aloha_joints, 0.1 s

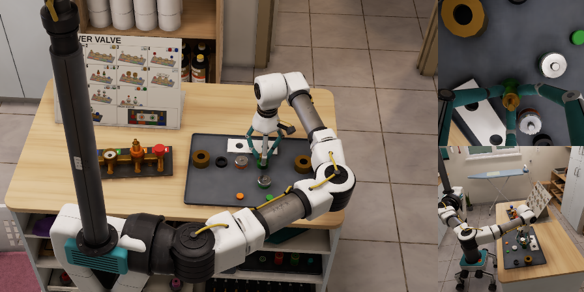R joints 92 52 -84 81 -92 94 80, 602 -285 39, 0 0 -100, -64 77 0, 19, tips 0 -16 199, 14 8 199, -13 7 199. Torso joints 301. Base. Camera -690 -415 1495, 66 14 -74, 21 -98 1
[1.606, 0.903, -1.470, 1.417, -1.609, 1.634, 1.388, 0.11, 0.000, -0.016, 0.199, 0.014, 0.008, 0.199, -0.013, 0.007, 0.199, 0.301, 0.000, 0.000, 0.000]

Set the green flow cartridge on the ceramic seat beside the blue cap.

[1.635, 0.891, -1.458, 1.422, -1.596, 1.672, 1.405, 0.02, 0.000, -0.010, 0.197, 0.004, 0.002, 0.195, -0.003, 0.002, 0.196, 0.301, 0.000, 0.000, 0.000]
